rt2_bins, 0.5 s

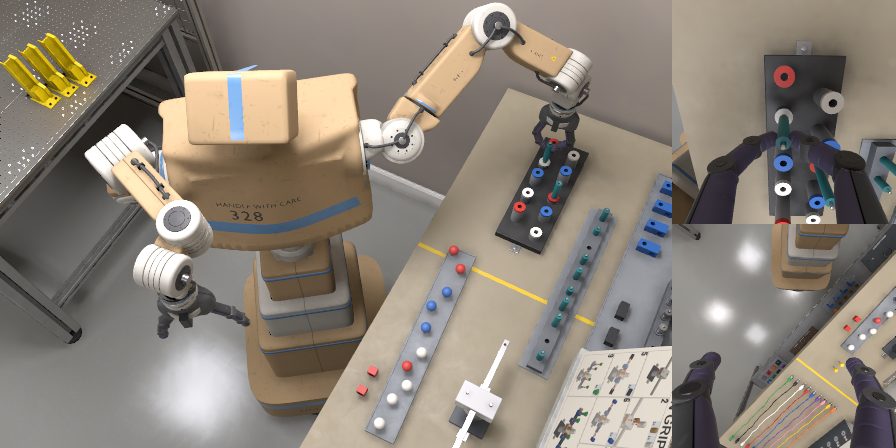R 387 -131 1257, 0 0 -100, 0 100 0, 126, tips 0 -74 146, 0 74 147. L -87 684 956, 0 0 -100, 56 83 0, 8, tips 0 12 146, 0 -13 146. Base. Camera 851 146 2365, -50 -1 -87, 12 99 -8

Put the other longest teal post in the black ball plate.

0 128 128 128 128 128 128 0 128 128 128 128 128 128 128 128 121 128 128 128 255 128 128 128 128 128 128 128 128 128
